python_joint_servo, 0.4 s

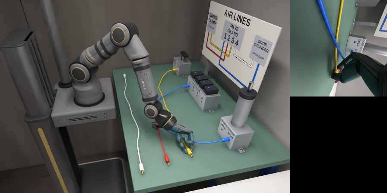R joints 23 43 -18 117 -3 -38 -49, 438 -356 11, 5 -78 -63, 100 7 0, 3, tips 12 27 105, 13 49 106, 6 37 53. Torso joints 576. Base. Camera 154 -848 655, 17 80 -58, 98 -21 0
arm.servo_j([0.407, 0.746, -0.318, 2.037, -0.045, -0.659, -0.853])
arm.gripper.move(0.003)
arm.move_thumb(0.012, 0.027, 0.105)
arm.move_index(0.013, 0.049, 0.106)
arm.move_middle(0.006, 0.037, 0.053)
torso.move(0.576)
base.move(0.000, 0.000, 0.000)

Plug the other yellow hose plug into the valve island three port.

arm.servo_j([0.446, 0.529, -0.313, 2.219, -0.296, -0.661, -0.829])
arm.gripper.move(0.000)
arm.move_thumb(0.013, 0.038, 0.102)
arm.move_index(0.015, 0.037, 0.102)
arm.move_middle(0.006, 0.037, 0.054)
